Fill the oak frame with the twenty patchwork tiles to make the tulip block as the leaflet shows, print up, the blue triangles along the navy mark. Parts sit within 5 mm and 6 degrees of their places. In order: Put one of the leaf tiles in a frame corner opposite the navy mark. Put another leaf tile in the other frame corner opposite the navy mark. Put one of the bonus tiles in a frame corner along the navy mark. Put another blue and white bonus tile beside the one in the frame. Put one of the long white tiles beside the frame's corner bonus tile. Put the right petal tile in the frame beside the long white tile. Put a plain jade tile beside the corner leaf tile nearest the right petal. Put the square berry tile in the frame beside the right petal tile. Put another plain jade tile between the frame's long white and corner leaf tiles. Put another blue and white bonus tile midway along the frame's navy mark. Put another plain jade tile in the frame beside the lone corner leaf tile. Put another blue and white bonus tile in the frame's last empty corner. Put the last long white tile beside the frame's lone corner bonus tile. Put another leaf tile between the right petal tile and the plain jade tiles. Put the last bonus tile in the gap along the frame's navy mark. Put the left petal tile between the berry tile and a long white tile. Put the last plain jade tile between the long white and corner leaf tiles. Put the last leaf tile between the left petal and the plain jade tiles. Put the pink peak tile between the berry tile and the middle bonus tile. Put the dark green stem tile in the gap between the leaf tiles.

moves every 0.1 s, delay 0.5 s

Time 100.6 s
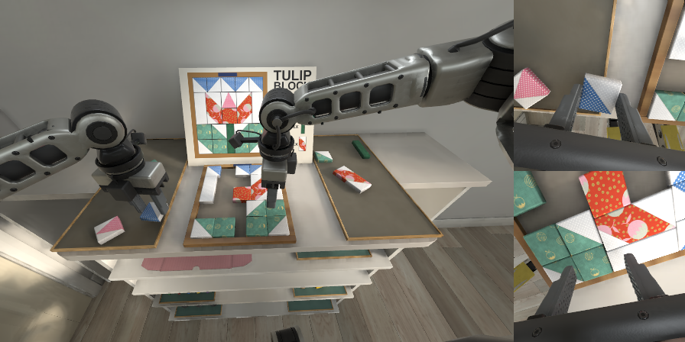C543 R515589329500600500512500599061e583514313 L445590318501600499599499487043e393547269 E489542

R558502522500524499500e522505481 L534502540501539500500
R555505521500523499500 L532505539501537500500
R546508519500519499500 L527509533501531500500
R535512513500514499500 L520513525501523500500
R521510508501509500500 L512512516501514499500
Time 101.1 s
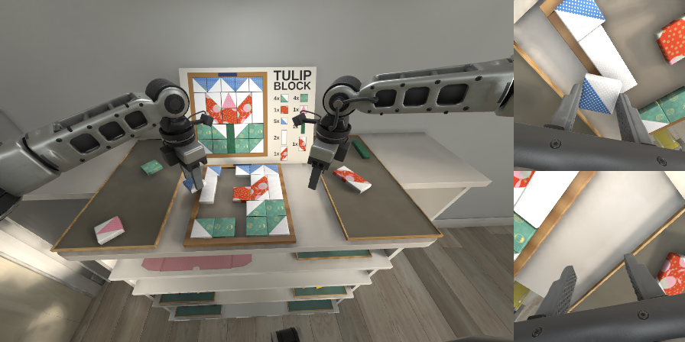C543 R546588342500600500555501583061e604516302 L464589340500600499566499425043e415544288 E489542

R508505503501504500500 L504506507501506499500
L500502502
R499499500
hold
hold
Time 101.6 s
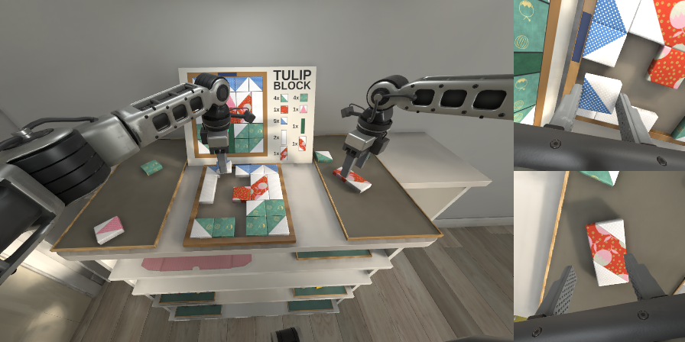C543 R573591353500600499582500557061e613520295 L479592358499600499511499401043e442540297 E489542

R500506500 L499502499
R500511500 L499504499
R500513500 L500508500
R499512500 L500511500
R499509499 L500510501
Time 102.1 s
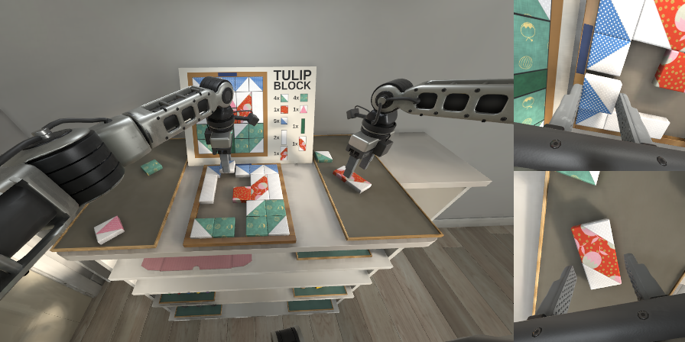C543 R575593354500600500584500554061e613521295 L480593360500600500506500400043e444540297 E489542

R500505500 L499507502
R500503500 L500504501
hold
hold
hold
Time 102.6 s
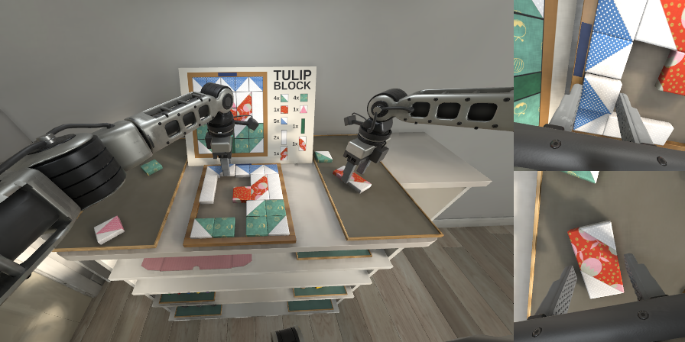C543 R575598354500600500584500554061e613522296 L480597360500600500506500400043e444542297 E489542

R500500500500500500475 L500500500500500500518
hold
hold
hold
hold
hold
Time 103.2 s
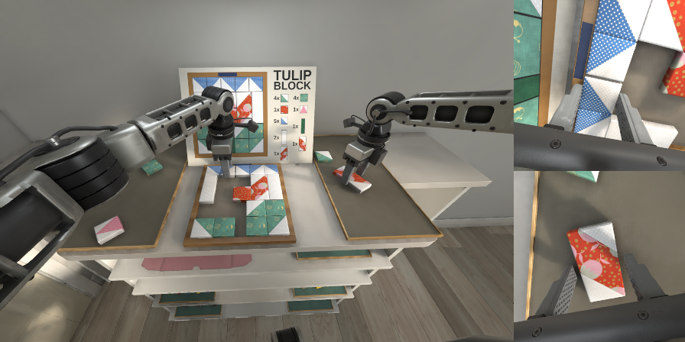C543 R575599354500600500584500554061e613523296 L480599360500600500506500400043e445543297 E489542

R500494500 L500497500
R500485500 L500490500
R494481499500495500500 L496485501500496500500
R484484498500487500500 L490483501500489499500
R470487497500477500500e489491510 L481484502501479498500
R457489496499467500500e482490516 L472485503501470498500
R449491495500460500500e477491520 L467489503501464497500e470495496
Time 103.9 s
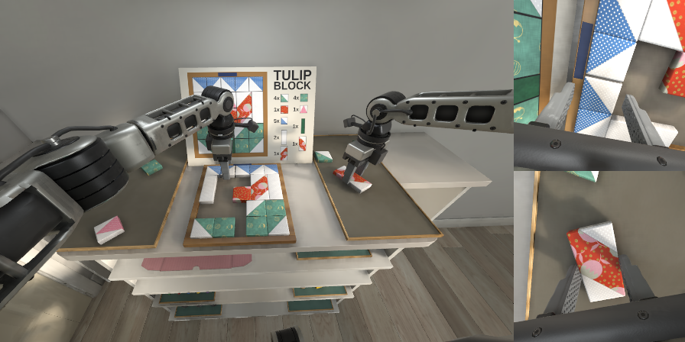C543 R575598354500600500584500554048e613523296 L480598360500600500506500400061e445543297 E489542

R444496493500456500500e474495521 L465494503501460497500
R443498493500455500500e470496522 L463497503502459497500
R443499493500455500500e466496522 L462499504502459498500
R442499494500455501500 L462500504503458498500
R443500494500454501500 L463500504503458498500
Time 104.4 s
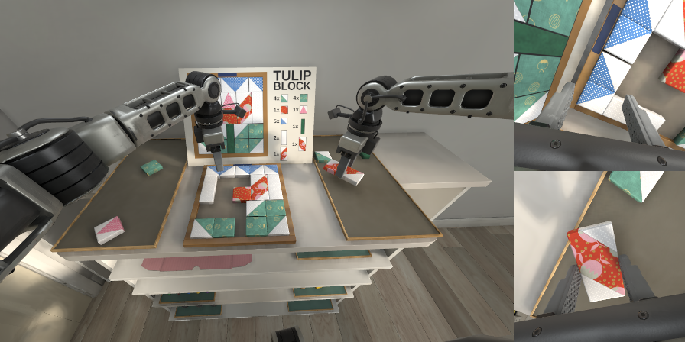C543 R563590352500600500562500578048e609519299 L472590361502600501534500406061e437540296 E489542

R443501494500454501500 L462501504503459499500
R443500494500455500500 L461500504503459500500
R442500493500455500500 L461500504503459501500
R442501493500454501500e452504510 L461501504504459501500
R445504494500455501500 L462503503504459501500
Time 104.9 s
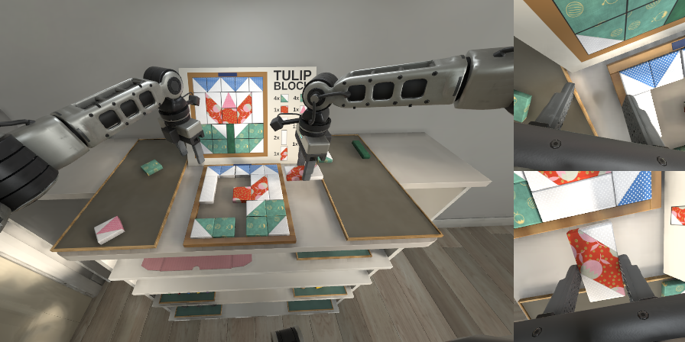C543 R532589348500600500483500599048e591517311 L452588362504600508590500456061e422540292 E489542

R447506494500457500500 L462506502503461501500
R455510495500464500500 L468508502502467502500
R466511496501473501500 L477509502502476502500e500498501
R480509498501484501500 L487506501501486501500e500498500
R492504499500493501500 L494502500500494501500
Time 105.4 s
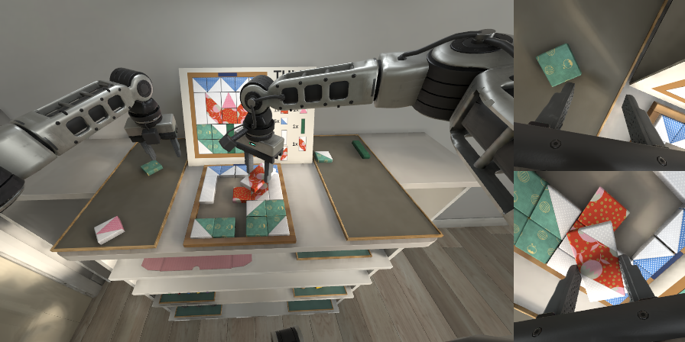C543 R501589344500600499414501552048e567519318 L431588364495599514595500531061e413542288 E489542

hold
L501500500500500500500
hold
R500500501 L500503500
R501501501 L500509500
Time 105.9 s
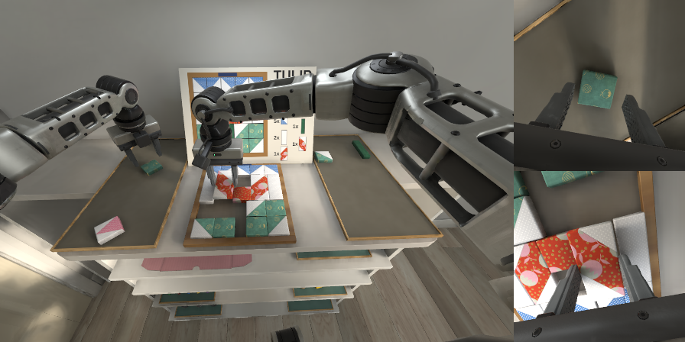C543 R480594341500600500400500496048e547525319 L416592365485598513566500575061e412542287 E489542

R501504501 L501513501
R500508500 L501513501
R500509500 L500510500
R499506501 L500507500
R499503502 L500504500
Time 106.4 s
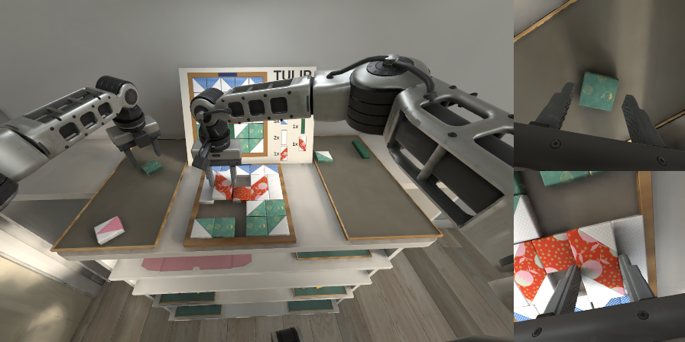C543 R480594341500600499400500494048e547525319 L416592365485598513565500576061e412542287 E489542

R499502501
hold
hold
hold
R500500500500500500513 L500500500500500500475
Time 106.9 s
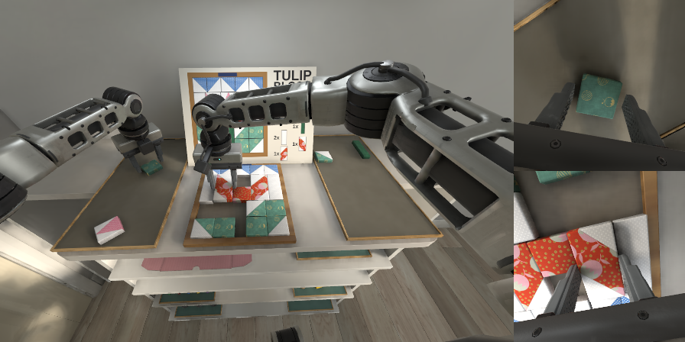C543 R480597342500600499400500494048e547527319 L416598365485598512565500576061e413545287 E489542

hold
hold
hold
hold
hold
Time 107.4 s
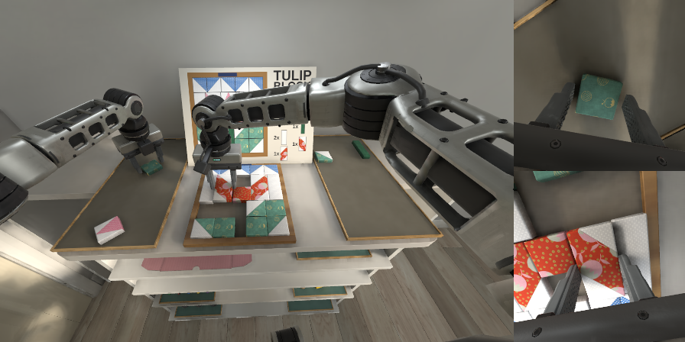C543 R479598342500600499400500494052e546527319 L416599365485598512565500576061e413545287 E489542

R500496500 L500495500
R500490500 L500485500
R506485500501503500500 L503480498500502500500
R517485501500508500500 L509484493500504500500
R531485503500514500500 L517488487500507500500
R543487504500520500500 L524489481500510500500
R552490505500524500500e546486497 L529491477500512500500
R557495507499526499500 L532495475499513500500
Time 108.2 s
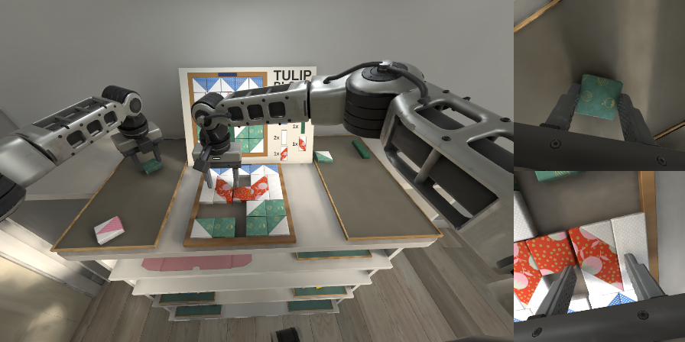C543 R479596342500600499400500494061e546526319 L416596365485598513565500576048e413544287 E489542

R559498508499527499500 L533499474499514500500
R559499510500528500500 L533500475499514499500e493503494
R558499512500528500500 L533500474499514499500e494501495
R558500514500527499500 L533500474500514500500e497503497
R557501517500527499500 L533501474500514500500e499502499
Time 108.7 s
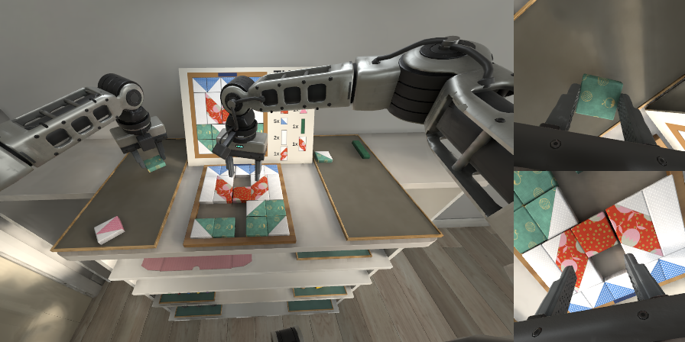C543 R498589344500600500403500524061e564520319 L427589358487598516576500566048e406543283 E489542

R555501520500527500500 L533501475499514499500
R553500525500527500500 L533500475499514499500
R549501532500527500500 L533501474499514500500
R541503538500527499500 L532504475500514500500
R530507544500526499500e481506513 L531507476500513500500
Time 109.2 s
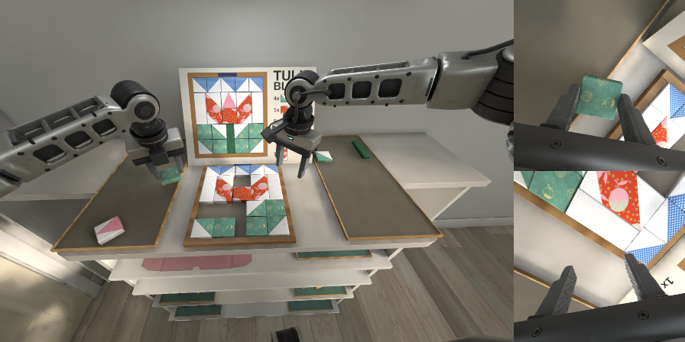C543 R529588350500600500427500569061e589518312 L445588344491598518590500544048e403545280 E489542

R517509542500521499500 L526510480500511500500
R506510534500516500500 L519511485499508500500
R499508521501509500500 L512509491499505500500
R497504510 L505504496
R498500503501500499500
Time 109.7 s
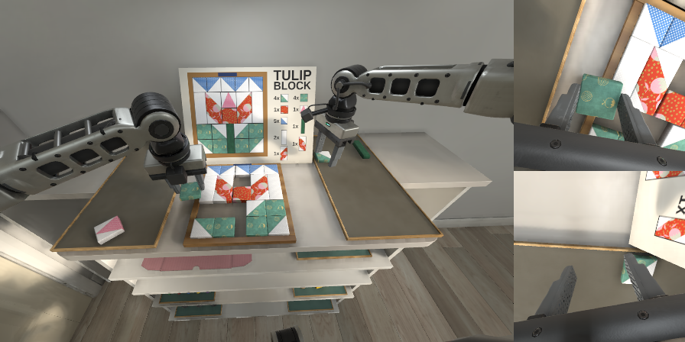C543 R556589366500600500471500596061e598521308 L463589330496598520598500519048e405547281 E489542

L500500500500500499500
R499500500500500500500
hold
hold
R499506499 L499501500
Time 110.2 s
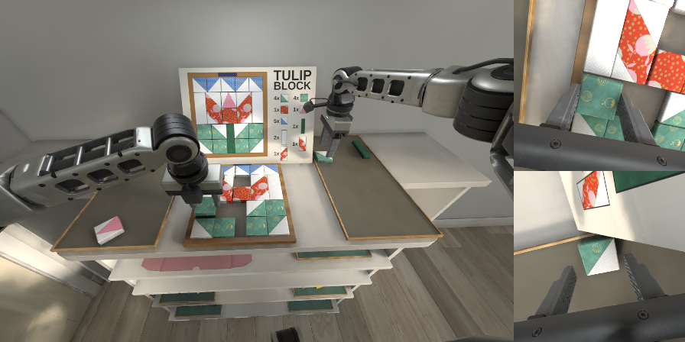C543 R560593381500600499496501600061e586526314 L472593323498598519600501506048e408550282 E489542

R499511499 L499503500
R500513499 L500508500
R500512500 L500511500
R500509500 L499510500
R500506500 L498507500
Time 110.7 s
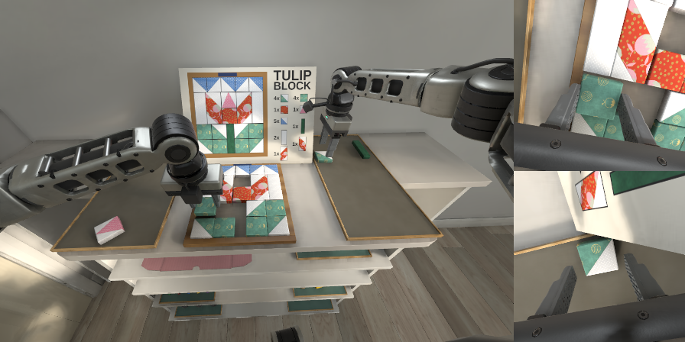C543 R560593381500600500496500600061e586526315 L472593323499598519600500506048e408550282 E489542

L498504500
hold
hold
R500500500500500500475 L500501500500500501513
hold
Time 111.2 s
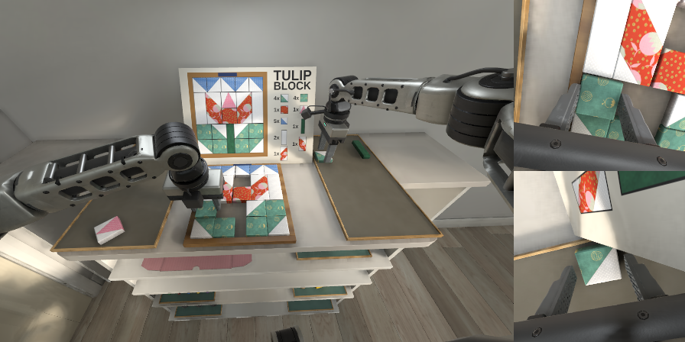C543 R560598381500600500496500600061e586528315 L472597323499598519600500506048e407552281 E489542

hold
hold
hold
hold
R500498500 L500498500
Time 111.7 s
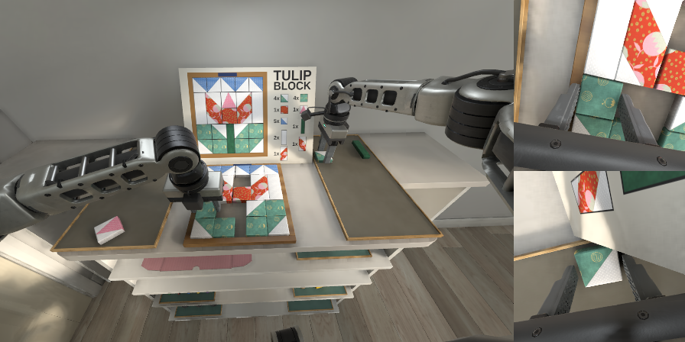C543 R560599381500600500496500600048e586529315 L471599323499598519600500506061e407552281 E489542

R500490500 L500493500
R500482498 L499487500
R500482489 L494484498500498500500
R498485478 L487484497499495500500
R489488465 L478485495498492499500
R477490458 L472486493497490499500
R465493457e510485491 L468491492497489500500
R457496459 L467496492496488500500
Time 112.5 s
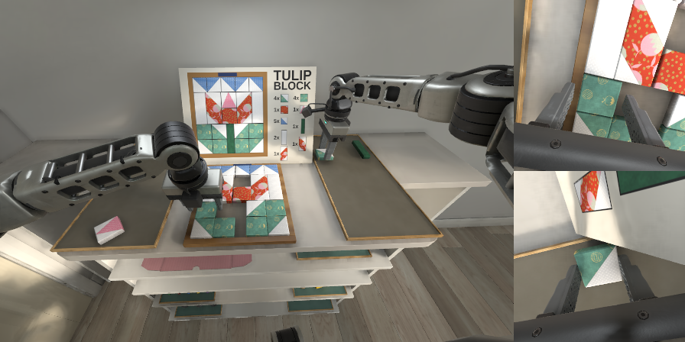C543 R560595380500600500496500600048e586527314 L471596323499598519600500506061e407551282 E489542

R452499462 L467500491496488499500e479495480
R450500466 L467500491497488499500
R448500469 L467500491497488499500
R447500470 L467500492496488499500
R447500471500499500500 L467501492496488499500
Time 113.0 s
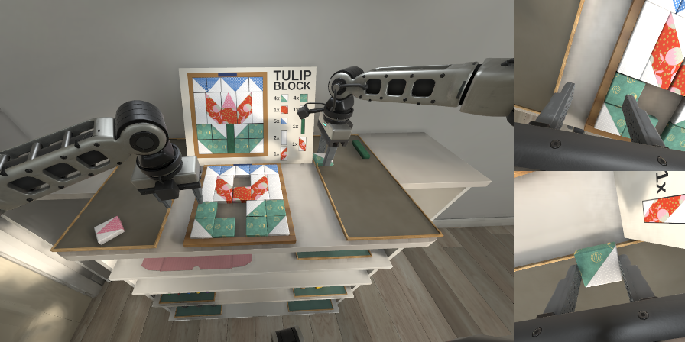C543 R551589362500600501496499600048e597519308 L459588320497599516598500520061e399548276 E489542

R446500472 L467500492497488499500
R446501474e458495511 L467500491497488499500
R446502475e455496509 L468502491497488498500
R448505476e455500507 L469505492497489498500
R451508478e456505505 L471508493498490498500
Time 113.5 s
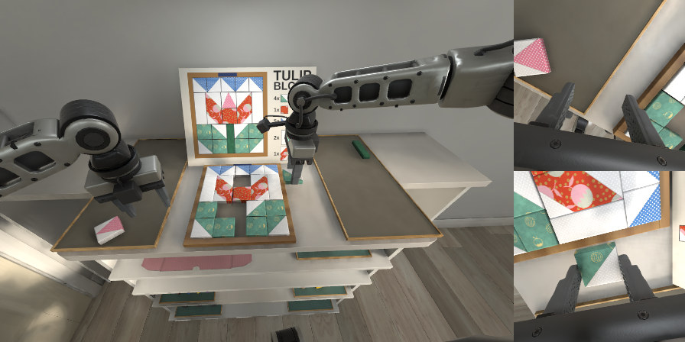C543 R525589343501600500496500600048e587516312 L441588315496600508591500542061e389546264 E489542

R462511484500499501500e465505502 L477510495498492499500
R474510489e476507501 L485509496499494499500
R487507495e488504500 L493505498499497500500
Re496501500
hold
